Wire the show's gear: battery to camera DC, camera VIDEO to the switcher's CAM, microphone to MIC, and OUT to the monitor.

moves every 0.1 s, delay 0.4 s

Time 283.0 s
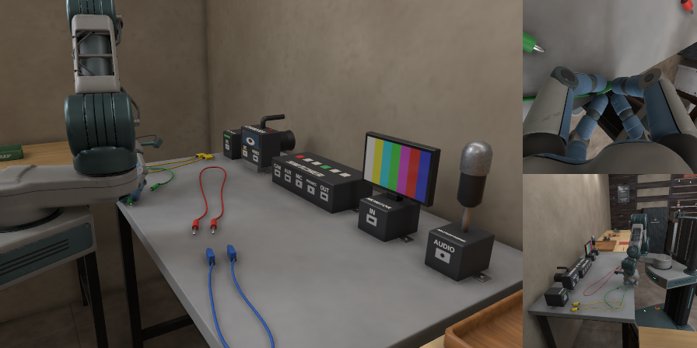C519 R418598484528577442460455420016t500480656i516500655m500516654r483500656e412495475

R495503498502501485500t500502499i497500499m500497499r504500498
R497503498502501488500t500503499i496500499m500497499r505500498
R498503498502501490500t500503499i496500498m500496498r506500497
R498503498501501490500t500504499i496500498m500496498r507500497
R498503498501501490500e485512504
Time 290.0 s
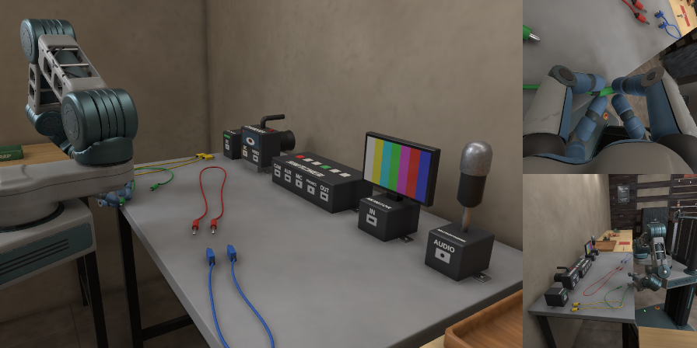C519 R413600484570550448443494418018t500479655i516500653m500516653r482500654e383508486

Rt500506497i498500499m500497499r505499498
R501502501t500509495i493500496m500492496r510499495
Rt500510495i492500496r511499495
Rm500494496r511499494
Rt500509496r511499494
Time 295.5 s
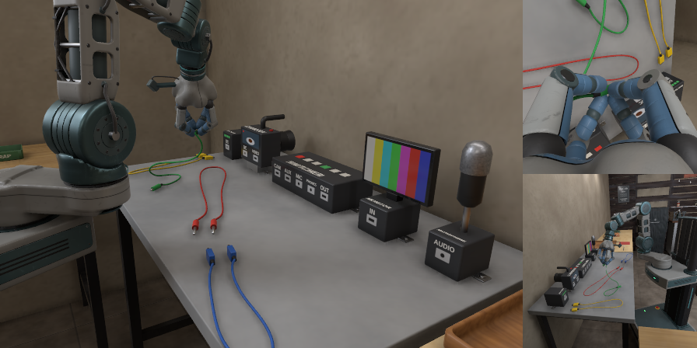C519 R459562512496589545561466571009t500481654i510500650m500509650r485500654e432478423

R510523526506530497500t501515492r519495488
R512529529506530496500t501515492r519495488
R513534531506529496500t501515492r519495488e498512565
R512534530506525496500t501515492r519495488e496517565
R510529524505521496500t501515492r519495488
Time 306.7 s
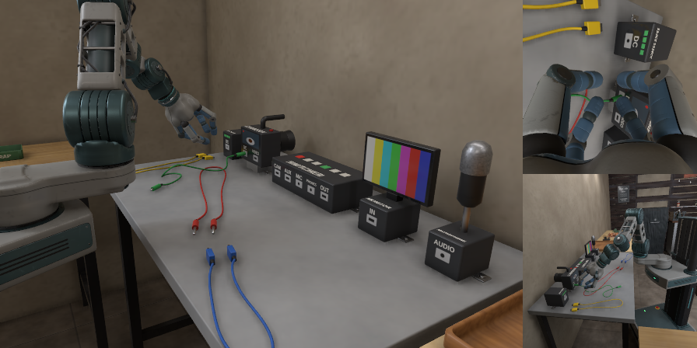C519 R455577563551574543586453479033t500474657i526500657m500526657r474500657e418487479

R497503504
hold
hold
R503509510501500499500t500496500i504500500m500504500r496500500
R504518521502499498500
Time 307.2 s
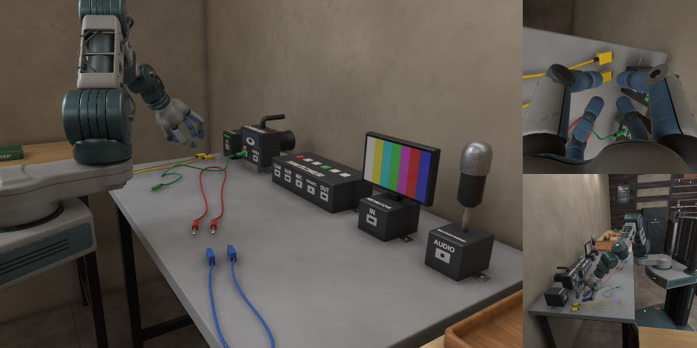C519 R444584578546577544588455487033t500474657i526500657m500526657r474500657e413495491

R504524525502499497500
R503524520502499498500
R502519511
R501513504
R503506503
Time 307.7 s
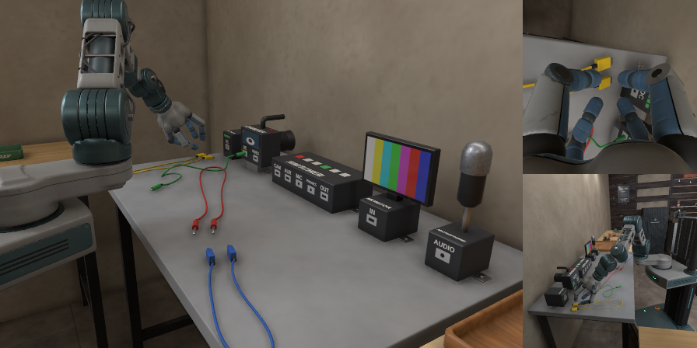C519 R445588582547576545588454487039t500471657i529500657m500529657r472500657e413498496

R506502505
R507500507
R506500506
R504502503t500503499i494500498m500494498r505500498
R501503500t500507498i488500496m500488496r511500496
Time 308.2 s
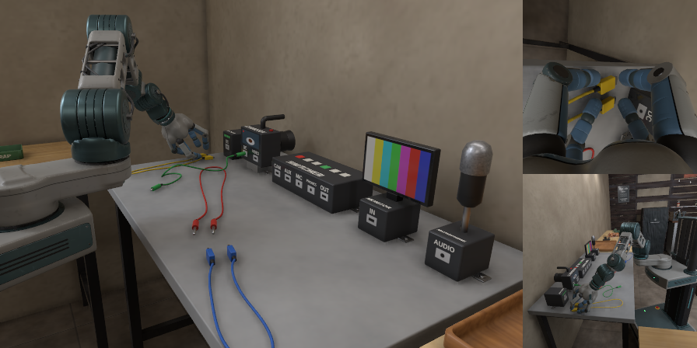C519 R446596588548574547587452486041t500470657i530500657m500530657r470500657e412505503

R499504498t500509500i490500500m500490500r509500500
R499504498t500499501i492500501m500491501r496500501
Rt500495501i494500502m500494502
Rt500503498i499500498m500499498r505500497
Rt500508497i493500494m500493494r513500495
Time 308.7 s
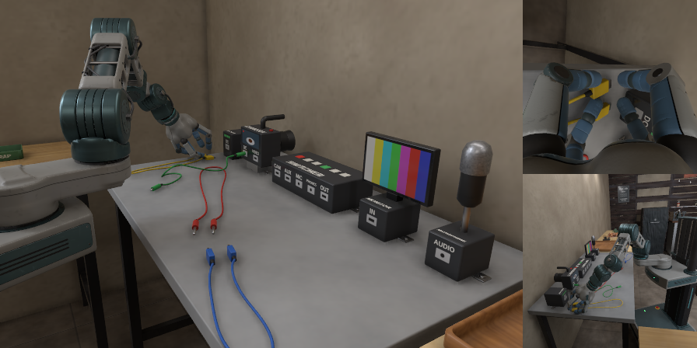C519 R448597590548574547587453487033t500473656i525500656m500525656r474500656e413506504

Rt500512495i489500491m500489491r519500492
Ri490500494m500490494
Rm500494497r517500493
R500501500t500512495i493500497m500493497r520500491
R500498500t500514494i490500495m500491495r523500489
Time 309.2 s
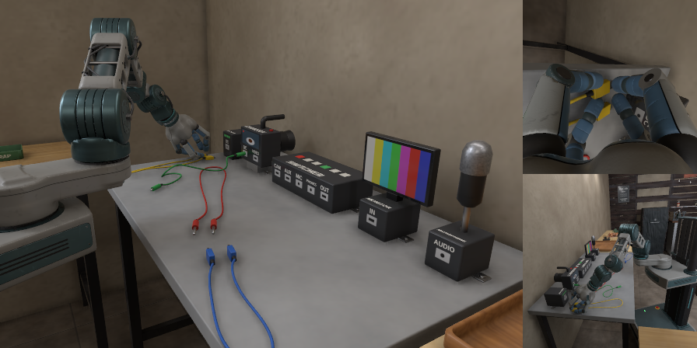C519 R448597590548574547587453486022t500475656i516500655m500516655r475500656e413506504

R500493500t500515493i490500494m500490494r523500488
R499483498t500512495i493500496m500494496r520500491
R497477497t500507497i501500500m500501500r512500495
R498483498t500505499i504500502m500504502r509500497
Rt500505498
Rr510500496
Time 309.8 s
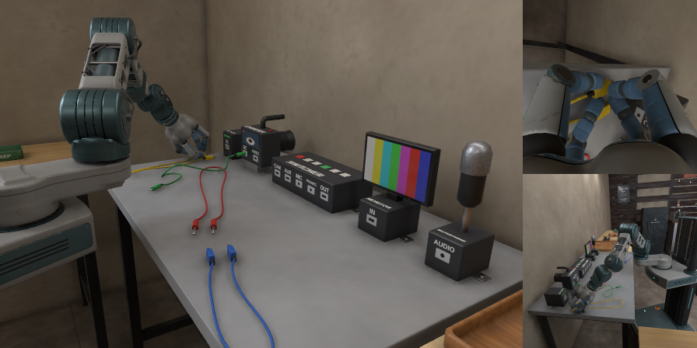C519 R448596590548574547587453487015t500476656i510500651m500510651r476500656e413506504

R500500500
R499497498500501500500
R496488493500502500500
R493476486500504499500
R491465480500505499500
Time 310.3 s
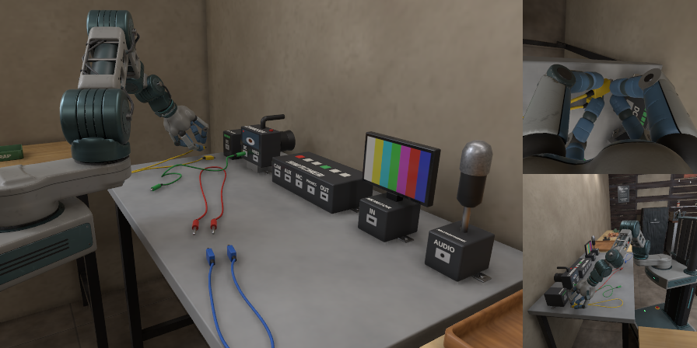C519 R447590589548574547587453487019t500475656i513500653m500513653r475500657e413502501

R489461476499506500500t500507497i499500499m500499499r512500495
R492461471499506500500t500509497i496500498m500496498r514500494
R496463467499506499500t500510496i494500497m500494497r517500492
R501467463499506499500t500512494i492500495m500492495r519500490
R505471460499506499500t500514493i491500494m500491494r522500488
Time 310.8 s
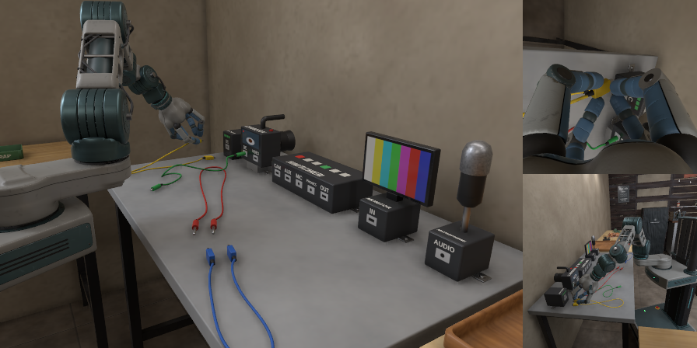C519 R445581584550574545586452482019t500475656i513500653m500514653r475500657e411496496

R510474458499505499500t500515493i489500493m500490493r524500487
R513477457499505500500i490500494m500490494
R514479456499505500500
R515480455499505500500
R516484455499504499500
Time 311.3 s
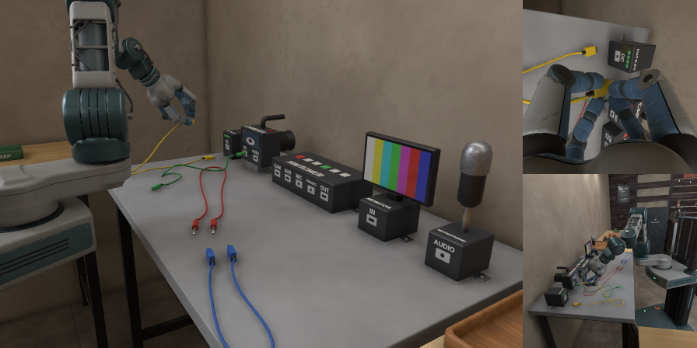C519 R444562566555573539583451474015t500476656i510500651m500510651r476500656e411485479

R519490455499504499500
R524497456499505500500
R526504458499505500500
R528512461499505500500
R529517464499504499500t500509496i498500499m500498499r517500492
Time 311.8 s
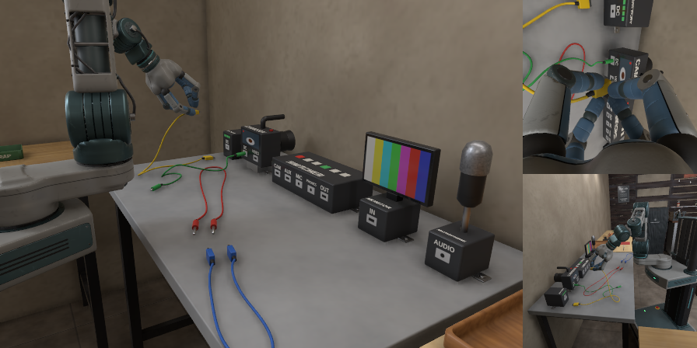C519 R451552542558573535581450469014t500476656i510500650m500510650r476500656e418479458

R531520466500504499500t500504499i504500503m500504503r509500496
R531521467500503500500i504500502m500504502
R530522467499504500500t500506497i501500500m500501500r511500495
R530523467499504500500t500509496i497500498m500497498r514500494e508502488
R530526470500504500500t500511495i494500496m500494496r516500492e509503493
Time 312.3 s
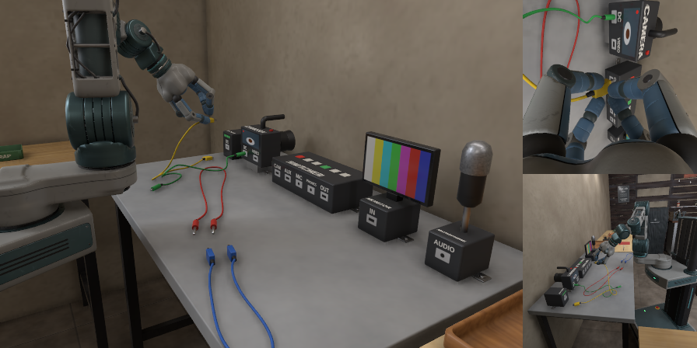C519 R466555521562573530578449463015t500476656i510500651m500510651r476500656e425477442

R531528470500505500500t500512495i492500496m500492496r519500491e508505499
R529531475500505500500t500514494i491500495m500491495r521500489
R528533479500505500500t500515493i490500494m500490494r524500487
R528536482500506499500e512512521
R525538485500506499500
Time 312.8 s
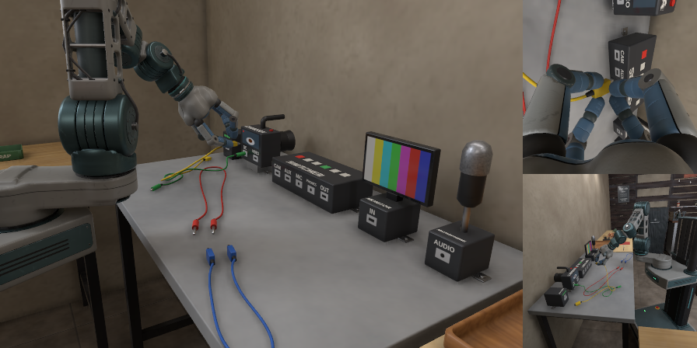C519 R482567504564572525574449457017t500475656i511500651m500511651r476500656e428478435

R517537489500504499500
R509533494500502500500
R503524498500501500500
R501514500t500511495i493500496m500493496r518500491
R500506501t500504499i498500499m500498499r506500498
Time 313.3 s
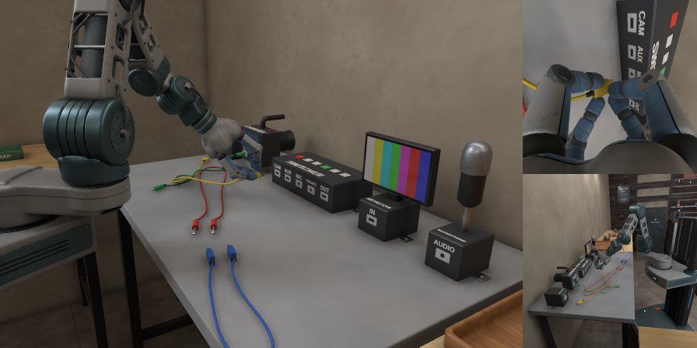C519 R497586493567572517569448450015t500476656i510500650m500510650r477500656e434484445

R500502500t500499500i501500500m500501500r499500500
Rt500497500i503500500m500503500r497500500
Rt500495499i505500500m500505500r496500499
Rt500492500i514500503m500513503r493500499
Rt500491501i516500505m500516505r492500500
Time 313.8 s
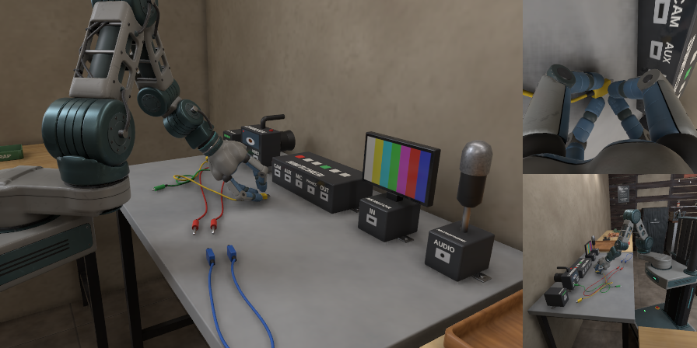C519 R500597491568572516568448448015t500476656i510500651m500510651r476500656e437489454

Rt500491502i514500505m500515505r496500501
R499500500t500491503i510500504
R498496500t500495502i506500502m500506502
R496489500t500500501i497500499m500496499r504500499
R494477500t500508497i487500495m500488496r512500496
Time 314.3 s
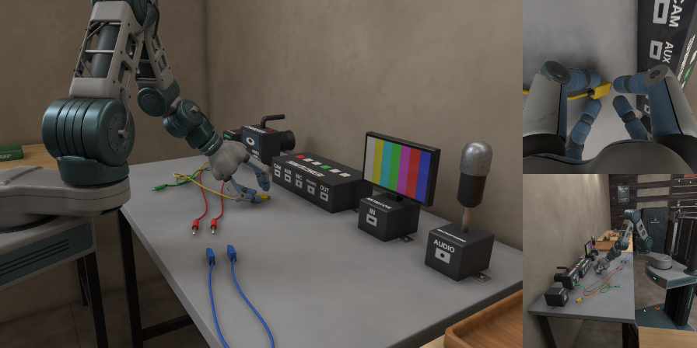C519 R500597491568572516568448448033t500470655i522500654m500522653r468500656e437489454

R494469498t500514495i481500492m500481492r518500492
R496478498t500499501i506500502m500506502r496500502
R499492500
Rr488500505
Rt500497501m500507502
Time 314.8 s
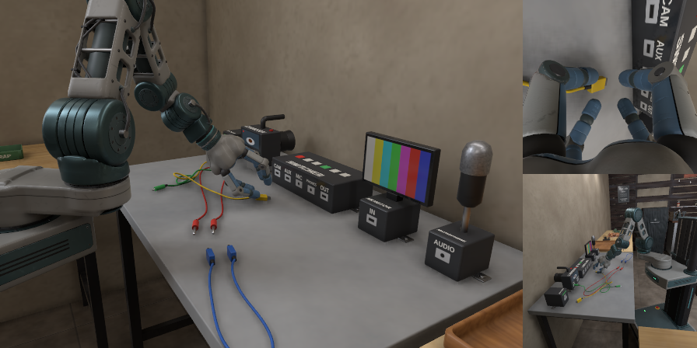C519 R499591491568572516568448448039t500469656i527500656m500527655r471500656e435486449

R499499501500499500500t500504501i496500501m500497501r504500501
R494494508500495500500t500505500i496500500r504500500
R488490515500490501500t500505500i495500500r505500500
R483487521500486501500t500503499i495500499m500496499r505500499
R481486526500484501500t500508497i488500495m500488495r512500495
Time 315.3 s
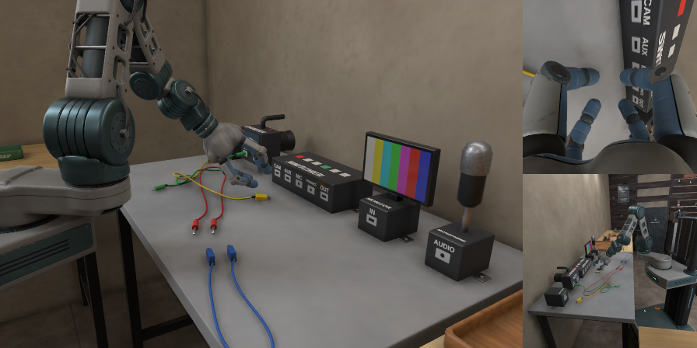C519 R498586490568572516568448448045t500468657i532500657m500532657r468500657e434483444

R479487530500483501500t500501500i499500500m500499500r501500500
R478489532500482501500t500499501
R478493534501482502500i505500502
R478495535501482502500i503500501
R479497536500483501500t500499500
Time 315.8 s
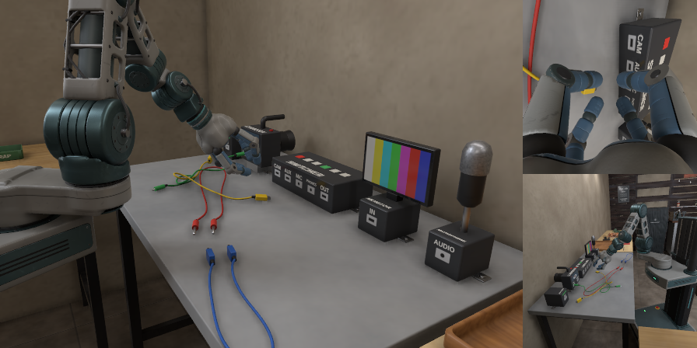C519 R491581499563573528577448462031t500475657i524500656m500525656r476500656e432481439

R479498537500483501500
R480500538500482502500
R480500538500482502500
R481501538500482501500
R483502539500482501500
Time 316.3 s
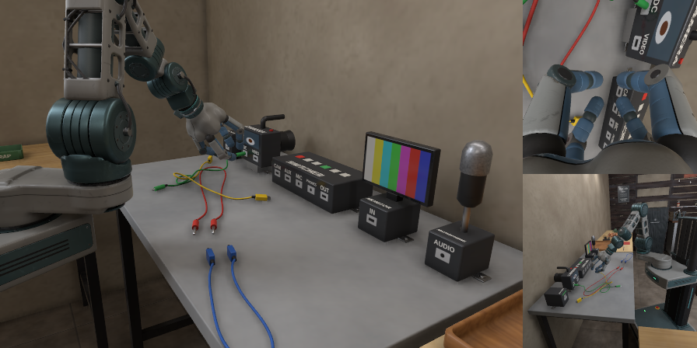C519 R479577518549574547586450489033t500474658i526500657m500526657r474500657e431480438

R486504539500483501500
R489506538499483501500
R492508538499482501500
R496509537500483502500e517518524
R498509532500485502500
